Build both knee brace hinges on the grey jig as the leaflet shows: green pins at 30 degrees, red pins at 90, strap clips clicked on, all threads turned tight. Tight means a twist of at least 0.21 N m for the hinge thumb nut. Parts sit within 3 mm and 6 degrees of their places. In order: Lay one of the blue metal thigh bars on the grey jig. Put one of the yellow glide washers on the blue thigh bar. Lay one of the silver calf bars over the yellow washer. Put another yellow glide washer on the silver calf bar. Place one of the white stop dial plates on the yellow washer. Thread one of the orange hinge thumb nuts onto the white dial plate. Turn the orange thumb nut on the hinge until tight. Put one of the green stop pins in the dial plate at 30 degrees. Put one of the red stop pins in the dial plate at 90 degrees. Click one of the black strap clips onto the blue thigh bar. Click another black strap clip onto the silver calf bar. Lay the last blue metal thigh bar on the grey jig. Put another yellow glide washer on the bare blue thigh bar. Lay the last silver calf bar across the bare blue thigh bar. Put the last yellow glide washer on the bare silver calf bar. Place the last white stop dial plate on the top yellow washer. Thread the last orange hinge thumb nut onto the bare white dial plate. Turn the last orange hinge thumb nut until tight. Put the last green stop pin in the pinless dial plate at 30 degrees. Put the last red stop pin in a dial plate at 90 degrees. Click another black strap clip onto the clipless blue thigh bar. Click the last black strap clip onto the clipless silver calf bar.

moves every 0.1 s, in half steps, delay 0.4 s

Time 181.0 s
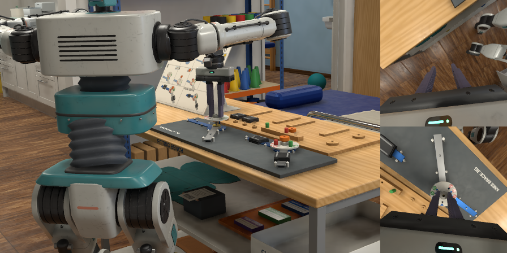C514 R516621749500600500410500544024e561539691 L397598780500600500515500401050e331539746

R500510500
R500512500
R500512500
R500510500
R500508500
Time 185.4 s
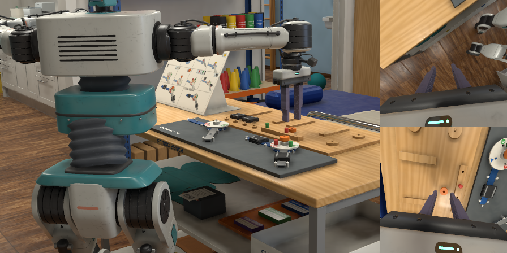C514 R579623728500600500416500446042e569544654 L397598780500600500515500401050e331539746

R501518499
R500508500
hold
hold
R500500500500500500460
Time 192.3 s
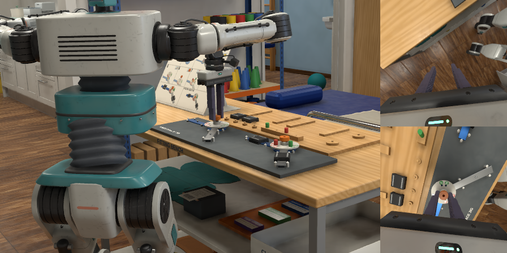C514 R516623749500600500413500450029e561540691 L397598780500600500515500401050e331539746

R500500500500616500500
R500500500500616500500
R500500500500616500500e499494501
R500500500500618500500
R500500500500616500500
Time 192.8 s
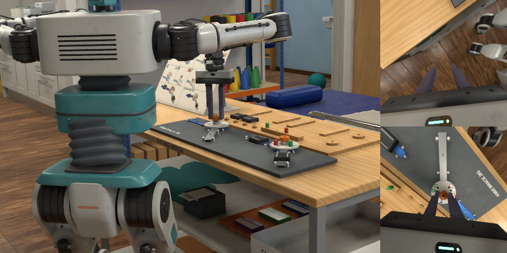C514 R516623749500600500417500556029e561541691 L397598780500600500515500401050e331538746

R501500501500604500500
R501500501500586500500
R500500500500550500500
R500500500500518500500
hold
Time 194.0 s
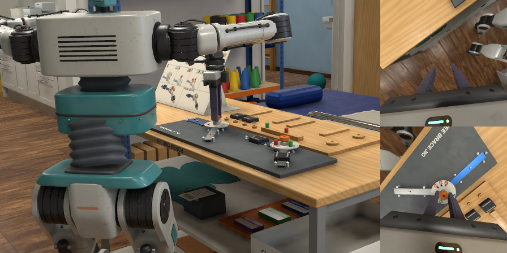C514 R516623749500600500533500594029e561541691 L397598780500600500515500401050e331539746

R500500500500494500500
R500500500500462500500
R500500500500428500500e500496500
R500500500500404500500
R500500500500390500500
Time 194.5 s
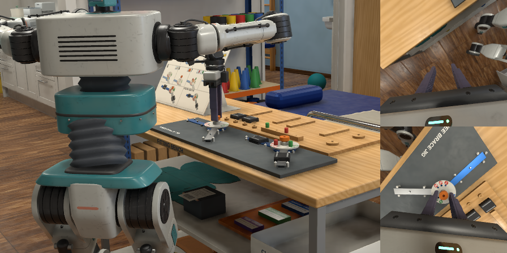C514 R516623749500600500532500595036e561541691 L397598780500600500515500401050e331539746

R500500500500384500500e500498500
R500500500500382500500
R500500500500382500500
R500500500500384500500e499496501
R500500500500384500500
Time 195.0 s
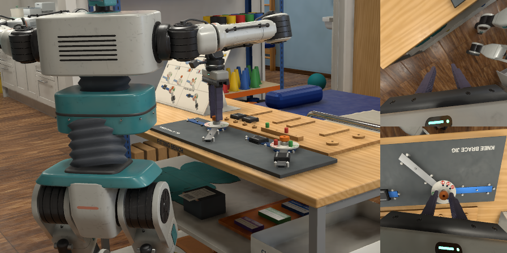C514 R516623749500600500444500583036e561540691 L397598780500600500515500401050e331539746

R499500501500384500500
R500500500500384500500
R501500499500382500500e500500500
R500500500500382500500
R500500500500384500500
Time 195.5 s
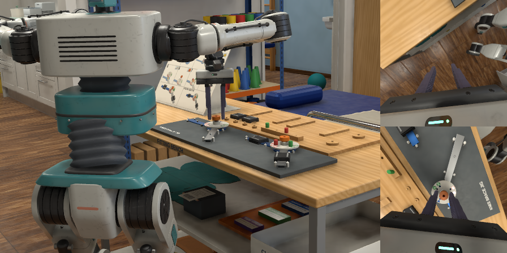C514 R516623749500600500401500485036e561540691 L397598780500600500515500401050e331539746

R500500500500384500500e499500501
R500500500500384500500
R500500500500384500500
R500500500500384500500e499496501
R500500500499384499500
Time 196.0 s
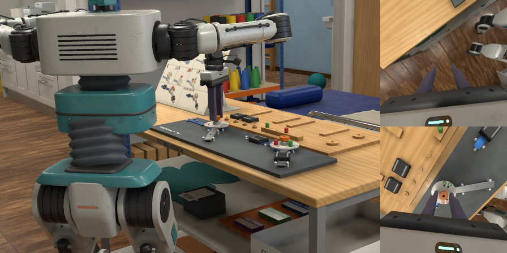C514 R516623749500600500470500405036e561541691 L397598780500600500515500401050e331538746

R500500500499382499500
R500500500499382501500
R500500500499386501500e500496500
R500500500500396500500
R500500500501412499464
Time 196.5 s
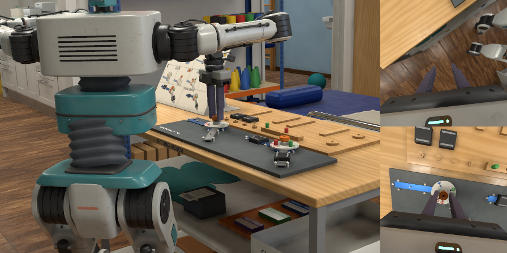C514 R516623749501600500573500432036e561541691 L397598780500600500515500401050e331539746

R500500500500450500500
R500500500500484500500
hold
R500500500500506500500
R500500500500538500500
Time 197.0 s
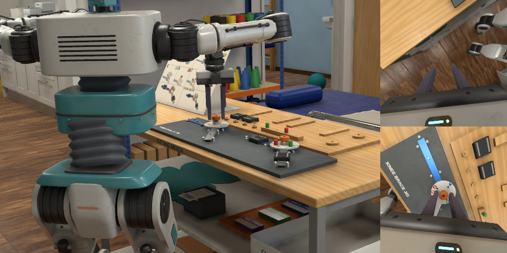C514 R516623749500600500600500509030e561541690 L397598780500600500515500401050e331539746

R500500500500574500500
R500500500500598500500e500496500
R500500500500610500500
R500500500500614500500
R500500500500616500500
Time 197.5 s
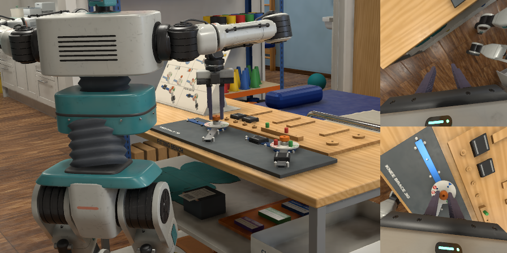C514 R516623749500600500598500482027e561541690 L397598780500600500515500401050e331539746

R500500500500618500500e500496500
R500500500500618500500
R500500500500616500500
R500500500500616500500
R500500500500618500500e500498500
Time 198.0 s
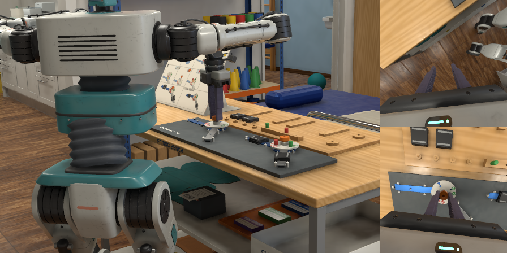C514 R516623749500600500529500404027e561540691 L397598780500600500515500401050e331539746

R500500500500618500500
R500500500500616500500
R500500500500616500500e499494501
R500500500500616500500
R500500500500616500500
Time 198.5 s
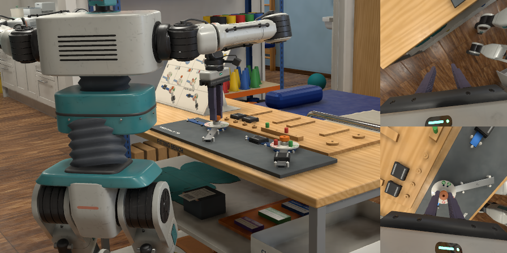C514 R516623749500600500426500432027e561541691 L397598780500600500515500401050e331538746

R500500500501618499500
R500500500501618499500
R500500500500616500500e500496500
R500500500500616500500
R500500500500618500500
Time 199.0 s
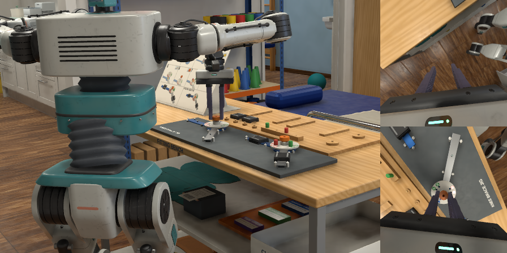C514 R516623749500600500407500536027e561541691 L397598780500600500515500401050e331539746

R500500500500616500500
R500500500500604500500e500498500
R500500500500586500500
R500500500500552500500
hold
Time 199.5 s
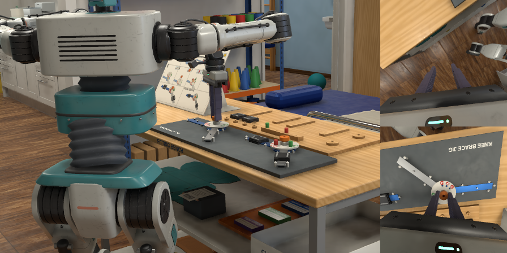C514 R516623749500600500492500600027e561541691 L397598780500600500515500401050e331539746

hold
hold
R500500500500500500510
R499500501500500500509
hold
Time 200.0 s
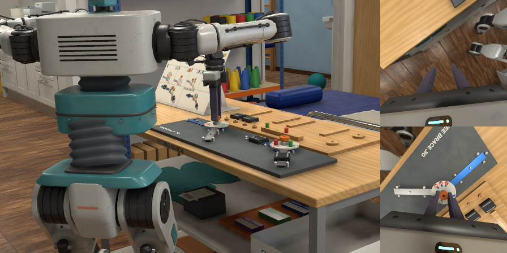C514 R516623749500600500533500595027e561541691 L397598780500600500515500401050e331539746

R500500500
R500500500500480500500
R500500500500444500500
R500500500500414500500e500498500
R500500500500396500500
R500500500500386500500
R500500500500382500500e500498500
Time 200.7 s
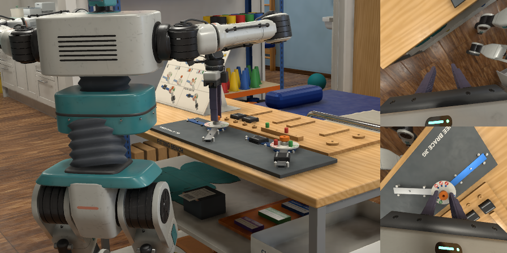C514 R516623749500600500521500598036e561541691 L397598780500600500515500401050e331539746

R500500500500382500500
R500500500500384500500
R500500500500384500500e500498500
R500500500500384500500
R500500500500384500500
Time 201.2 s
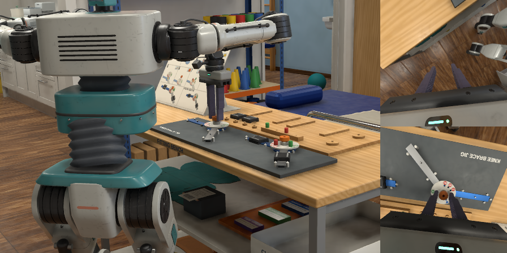C514 R516623749500600500426500568036e561541691 L397598780500600500515500401050e331539746

R500500500500384500500e500498500
R501500499500382500500
R500500500500382500500
R500500500500384500500
R500500500500384500500e499498501
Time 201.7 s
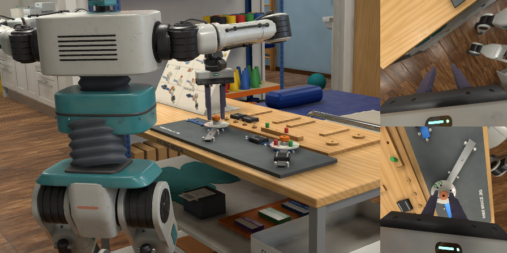C514 R516623749500600500407500464036e561540691 L397598780500600500515500401050e331538746

R500500500500384500500
R500500500500384500500
R500500500500384500500e499496501
R500500500500382500500
R500500500500382500500
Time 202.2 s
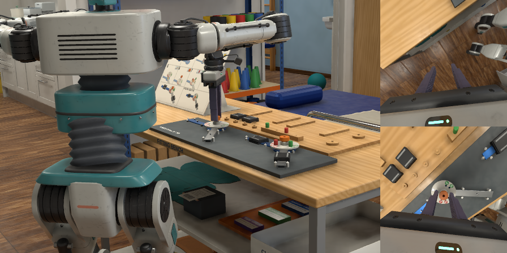C514 R516623749500600500492500400036e561541691 L397598780500600500515500401050e331538746

R500500500499384499500
R501500501499390499500
R500500500500402500500e499494501
R500500500500430500464
R500500500500468500500
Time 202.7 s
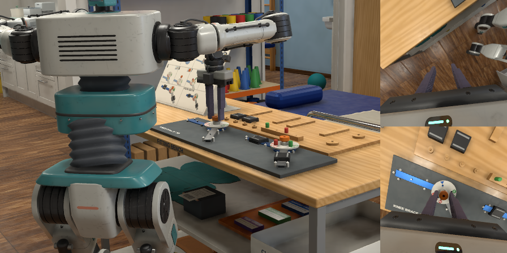C514 R516623749500600501586500450036e561541691 L397598780500600500515500401050e331539746

R500500500
hold
hold
hold
R500500500500520500500
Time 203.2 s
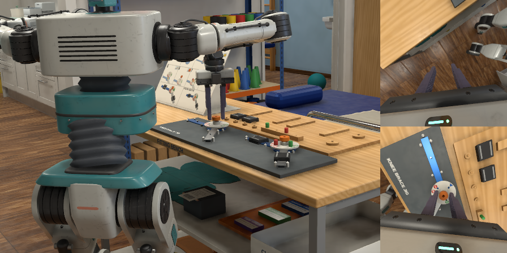C514 R516623749500600500599500511036e561540691 L397598780500600500515500401050e331539746

R500500500500556500500
R500500500500586500500
R500500500500606500500
R500500500500614500500e500496500
R500500500500616500500
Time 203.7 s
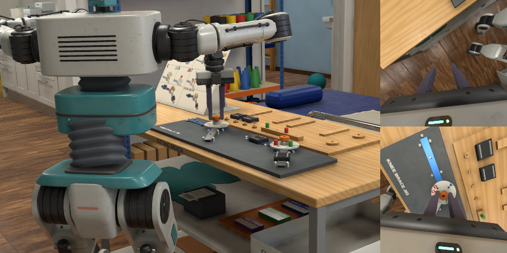C514 R516623749500600500600500498029e561540691 L397598780500600500515500401050e331539746

R500500500500616500500
R500500500500616500500
R500500500500618500500e500496500
R500500500500618500500
R500500500500616500500
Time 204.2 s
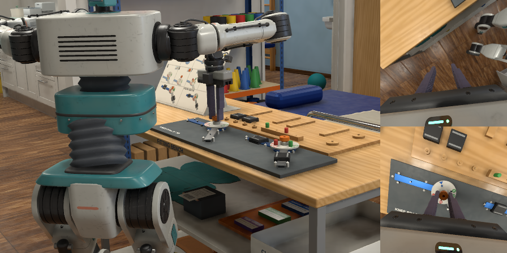C514 R516623749500600500559500419029e561540691 L397598780500600500515500401050e331539746

R500500500500616500500
R500500500500618500500e499494501
R500500500501618499500
R500500500501616499500
R500500500500616500500
